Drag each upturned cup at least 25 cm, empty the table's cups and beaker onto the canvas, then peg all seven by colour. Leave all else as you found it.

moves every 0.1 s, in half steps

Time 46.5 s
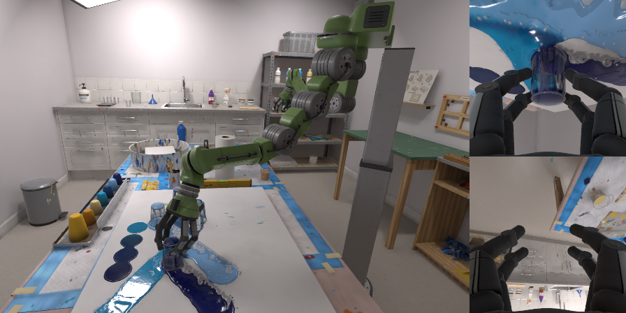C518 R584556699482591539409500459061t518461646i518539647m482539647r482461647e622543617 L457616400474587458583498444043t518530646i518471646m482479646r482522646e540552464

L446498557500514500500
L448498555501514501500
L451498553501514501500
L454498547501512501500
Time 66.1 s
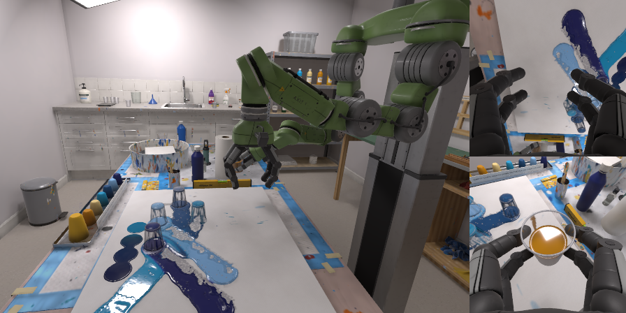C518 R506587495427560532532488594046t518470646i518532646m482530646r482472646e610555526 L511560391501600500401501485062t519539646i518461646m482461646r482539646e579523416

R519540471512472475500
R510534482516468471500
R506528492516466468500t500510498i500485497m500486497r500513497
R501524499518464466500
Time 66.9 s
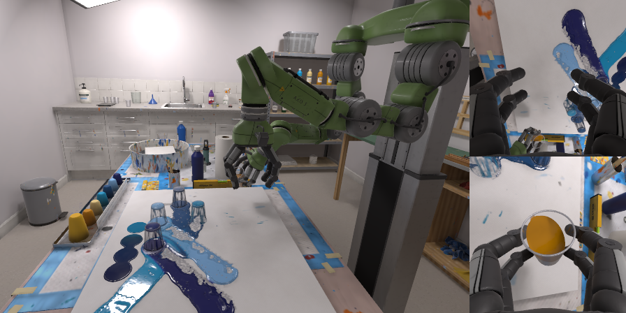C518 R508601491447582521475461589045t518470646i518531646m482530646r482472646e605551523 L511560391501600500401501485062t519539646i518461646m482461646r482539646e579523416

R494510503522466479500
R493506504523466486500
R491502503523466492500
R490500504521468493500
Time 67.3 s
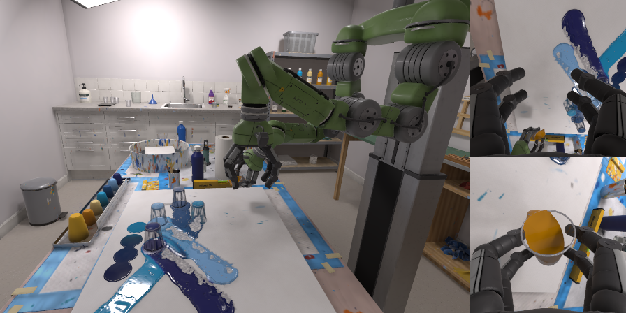C518 R507603491451584522450452573045t518470646i518531646m482530646r482472646e601549521 L511560391501600500401501485062t519539646i518461646m482461646r482539646e580523416

R490500504523468495500
R489498505523466498500
R490498504523466498500
R490498504521468496500
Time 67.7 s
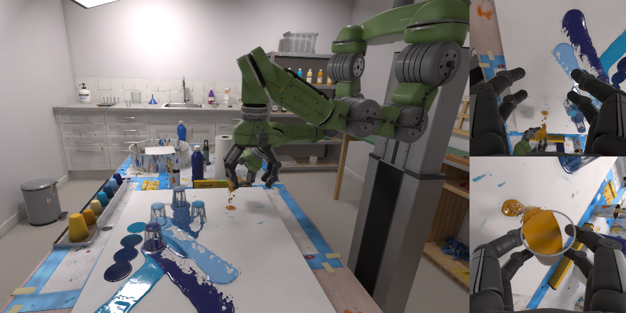C518 R504603492448582524434444550045t518470646i518531646m482530646r482472646e600548521 L511560391501600500401501485062t519539646i518461646m482461646r482539646e580523416

R490498504523468498500
R490498504524470499500
R493500501525472503500
R493498498527474508500
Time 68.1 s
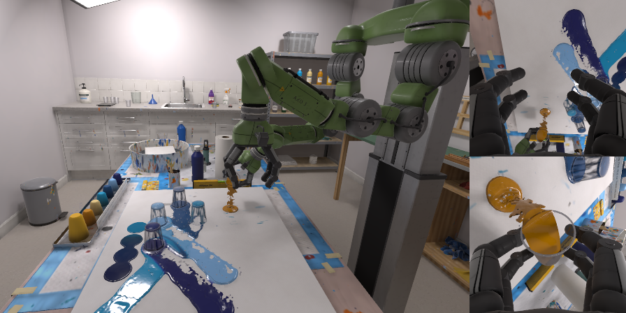C518 R501603492443578526426438524045t518470646i518531646m482530646r482472646e600548520 L511560391501600500401501485062t519539646i518461646m482461646r482539646e580523416

R496498496528476509500
R497496494529478513500
R499496493531480515500
R499498493531480515500
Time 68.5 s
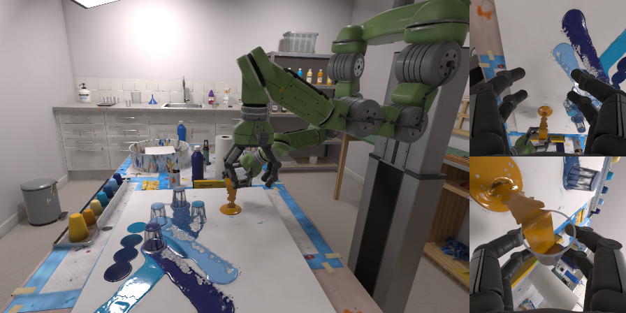C518 R500602491433567531429429498045t518470646i518531646m482530646r482472646e602549520 L511560391501600500401501485062t519539646i518461646m482461646r482539646e580523416

R497494491531480518500
R500496492531482518500
R503494492529482519500 L501498504
R504492490529480519500 L500496514
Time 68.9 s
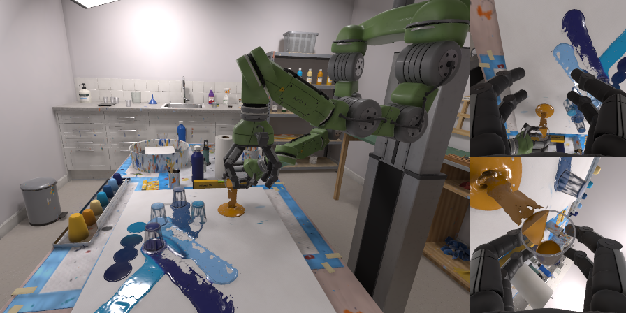C518 R499601489421551534440425473045t518470646i518531646m482530646r482472646e603551519 L511560391501600500401501485062t519539646i518461646m482461646r482539646e579523416

R504490490529480519500e508510503 L495492530e497486511
R504488490529482519500 L486486555500502500500
R503486492531482521500 L480482577501504499500
R502486493532482519500 L477480594503504500500
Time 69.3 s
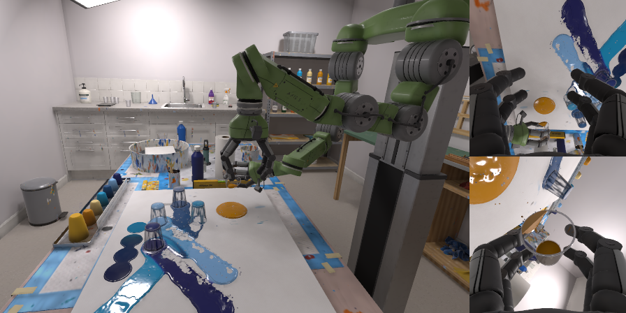C518 R499598486411532532456426450045t518470646i518531646m482530646r482472646e606554520 L508558401501600501401501486062t519539646i518461646m482461646r482539646e578520420

R497480491533484521500 L475480601503504500500
R495472491535486522500 L474478603503504500500
R495468491536486523500 L474478603501504499500
R490462493538488522500 L474478603503504500500
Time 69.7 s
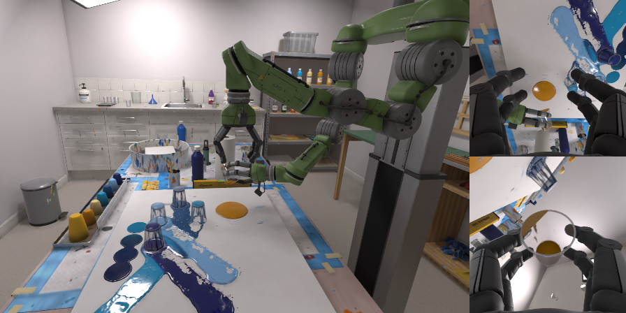C518 R498592484404511527473436428045t518470646i518531646m482530646r482472646e606556520 L502554422502600502401502489062t519539646i518461646m482461646r482539646e574517429

R487458493539490524500 L475478601503504500500
R483454494540492525500 L475478601503504500500
R483450494542492526500 L475478601503504500500
R482450495543492525500 L475478601503504500500
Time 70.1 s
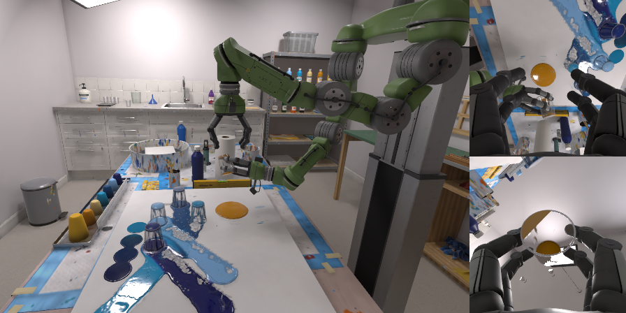C518 R494583482403487521487456411045t518470646i518531646m482530646r482472646e604557519 L496550443502600503400503492062t519539646i518461646m482461646r482539646e568513438

R482450495543492525500 L475478601503504500500
R482450495542492526500 L475478601503504500500
R482450495540492525500 L474478600504504502500
R483450497540492525500 L475478596504504502500
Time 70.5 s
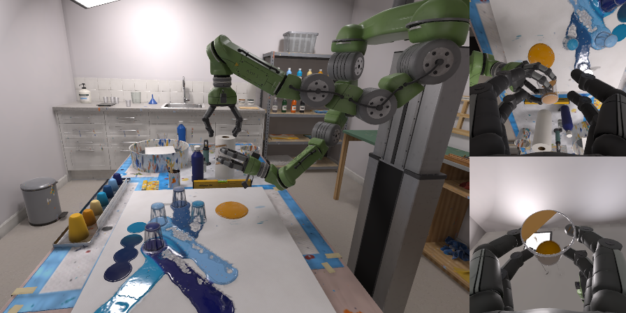C518 R490572481406466508498483401045t518470646i518531646m482530646r482472646e602558520 L490546464503600505400503495062t519539646i518461646m482461646r482539646e561508448

R483454497538492522500 L480480586503504500500
R489464497529494519500 L486484563501504501500
R494476497520496512500 L491490539
R500488497 L498494518
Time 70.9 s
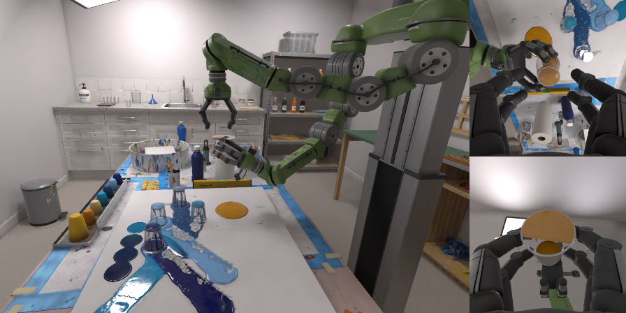C518 R487564480411454495503505400045t518470646i518531646m482530646r482472646e601559521 L486543478504600505400504497062t519539646i518461646m482461646r482539646e556504455

L503496503
hold
hold
hold
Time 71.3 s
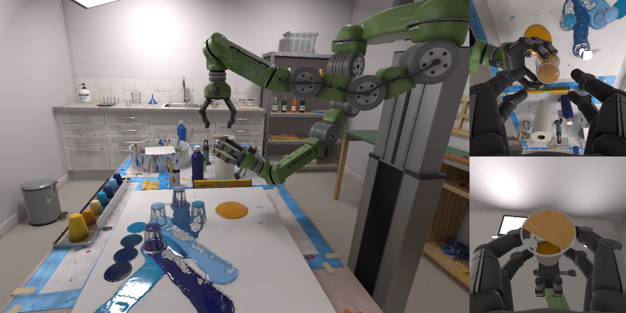C518 R487564480412454495503506400045t518470646i518531646m482530646r482472646e601559521 L486543479503600506400503497062t519539646i518461646m482461646r482539646e556504456

hold
hold
L504498496
hold
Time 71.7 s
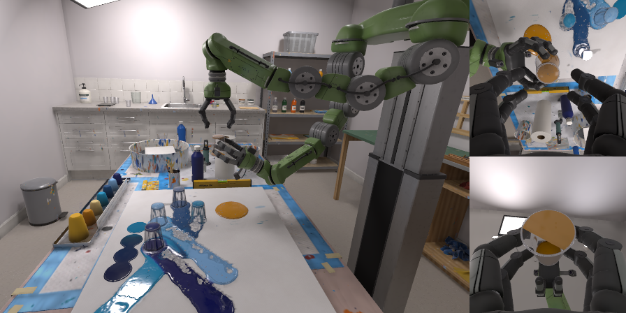C518 R487564480412454495503506400045t518470646i518531646m482530646r482472646e601559521 L486543479503600506400503497062t519539646i518461646m482461646r482539646e556504456

hold
R501498499
hold
hold
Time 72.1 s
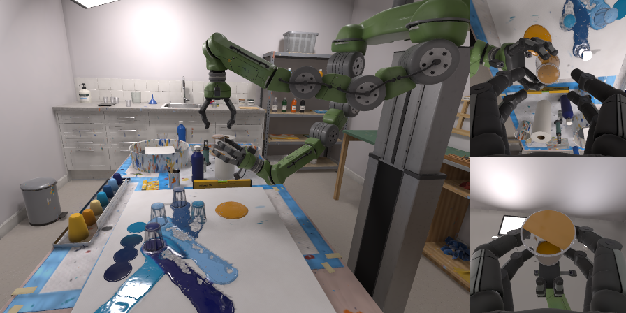C518 R487564480412454495503506400045t518470646i518531646m482530646r482472646e601559521 L486543478503600506400503497062t519539646i518461646m482461646r482539646e556504455

hold
hold
hold
hold
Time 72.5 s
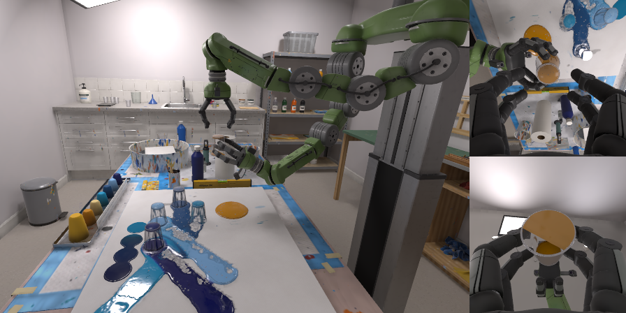C518 R487564480412454495503506400045t518470646i518531646m482530646r482472646e601559521 L486543478503600506400503497062t519539646i518461646m482461646r482539646e556504455

hold
hold
hold
hold
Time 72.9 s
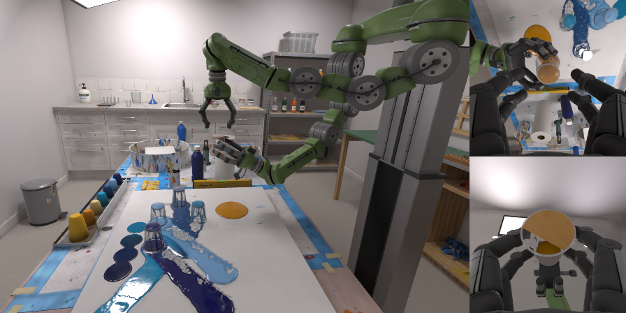C518 R487564480412454495503506400045t518470646i518531646m482530646r482472646e601559521 L486543478503600506400503497062t519539646i518461646m482461646r482539646e556504455

hold
hold
hold
hold
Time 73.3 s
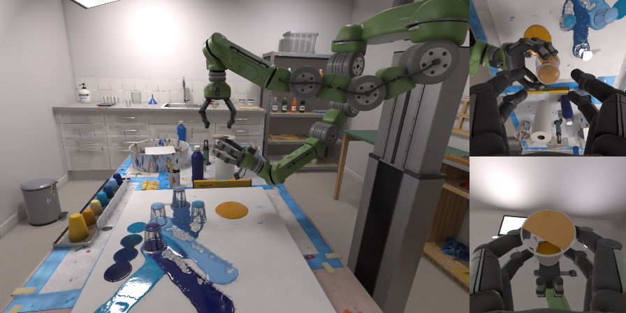C518 R487564480412454495503506400045t518470646i518531646m482530646r482472646e601559521 L486543478503600506400503497062t519539646i518461646m482461646r482539646e556504455

hold
hold
hold
hold
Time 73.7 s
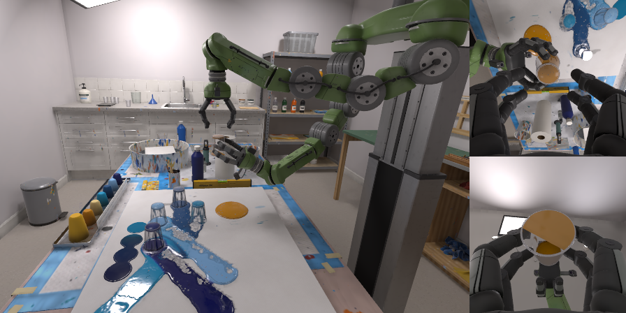C518 R487564480412454495503506400045t518470646i518531646m482530646r482472646e601559521 L486543478503600506400503497062t519539646i518461646m482461646r482539646e556504455

hold
hold
hold
hold
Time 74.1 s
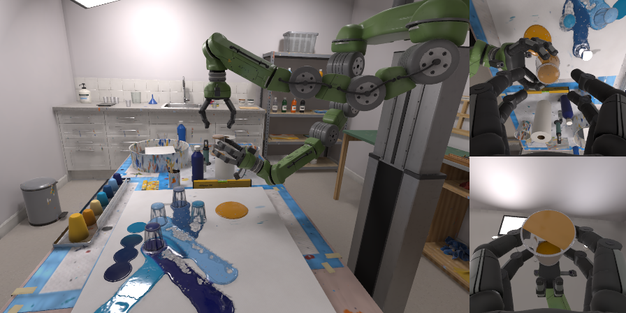C518 R487564480412454495503506400045t518470646i518531646m482530646r482472646e601559521 L486543478503600506400503497062t519539646i518461646m482461646r482539646e556504455

L504508499t500496500i500504500m500504500r500496500
L506518500t500495500i500505500m500505500r500495500
L507534502e503520500
L507546504501500499500t500497500i500505500m500505500r500495500e504524499
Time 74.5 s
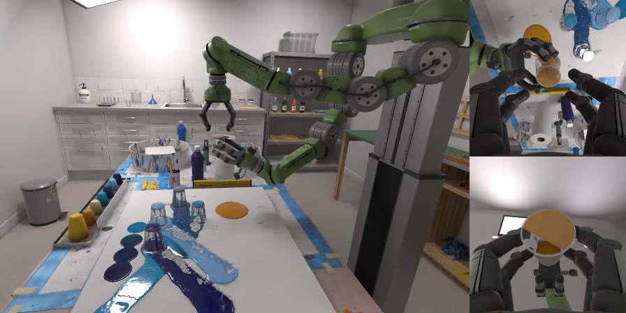C518 R487564480412454495503506400045t518470646i518531646m482530646r482472646e600559521 L486547479503600506400503497054t519535646i518464646m482465646r482535646e556506455

L507554504t500499500i500501500m500501500r500499500
L507552504t500497500i500504500m500505500r500496500
L506540503t500500501i500499500m500499500r500501500
L506526503i500499500m500499500
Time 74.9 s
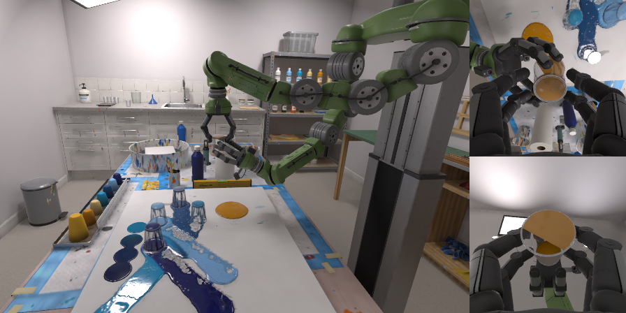C518 R487564480412454495503506400045t518470646i518531646m482530646r482472646e601559521 L487557480504600506400504497049t519533646i518467646m482468647r482532646e557513456

Lt500501500
L504502499
hold
hold
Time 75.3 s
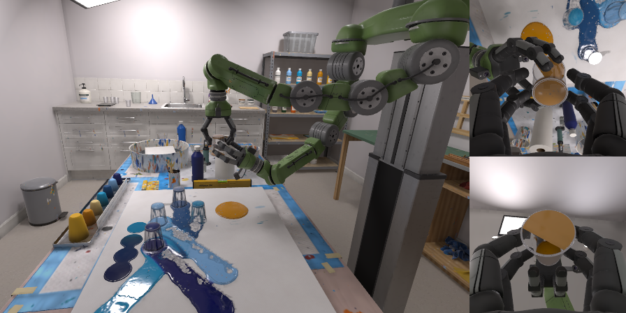C518 R487564480412454495503506400045t518470646i518531646m482530646r482472646e601559521 L487559480504600506400504497052t519534646i518466646m482466646r482534646e558514456

Lt500497500i500503500m500503500r500498500
Lt500495500i500505500m500505500r500495500
hold
Lt500495500i500505500m500505500r500495500
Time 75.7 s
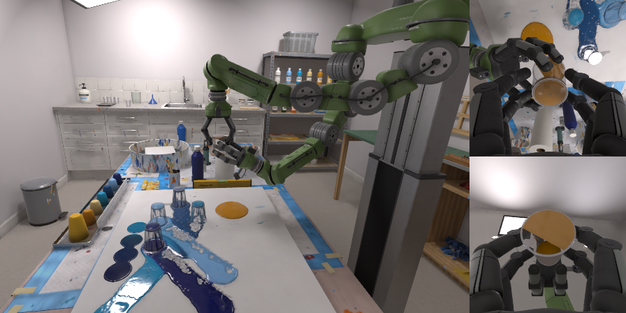C518 R487564480412454495503506400045t518470646i518531646m482530646r482472646e601559521 L487559480504600506400504497044t519530646i518470646m482470647r482530646e558514456

Lt500501500i500505500m500505500r500495500
Lt500501500i500505500m500505500r500495500
Li500505500m500505500r500495500
Li500505500m500505500r500501500
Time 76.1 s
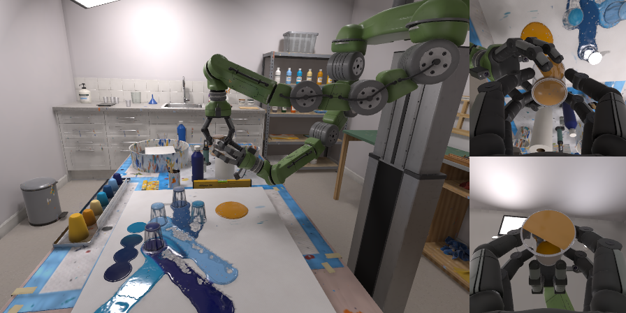C518 R487564480412454495503506400045t518470646i518531646m482530646r482472646e601559521 L487559480504600506400504497040t519530647i518475646m482476647r482527647e558514456

Li500499500m500505500r500501500
Li500499500m500505500
Lt500499500i500501500m500501500r500498500
Lt500495499i500507498m500505498r500493498
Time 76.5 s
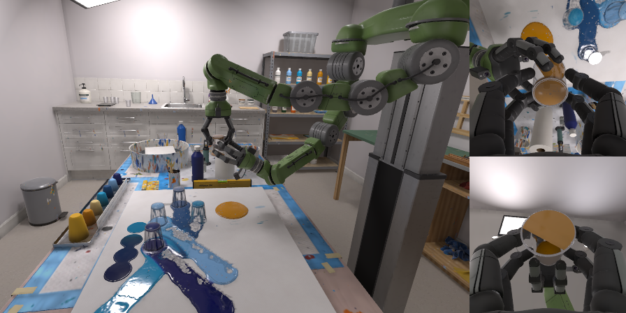C518 R487564480412454495503506400045t518470646i518531646m482530646r482472646e600559521 L487559480504600506400504497040t519531647i518475647m482479647r482528647e558514456

Lt500494499i500509498m500507498r500491498
Lt500495499i500507498r500493498
Lt500495499i500508498m500508498r500492498
Lt500494499i500509498m500509497r500491498
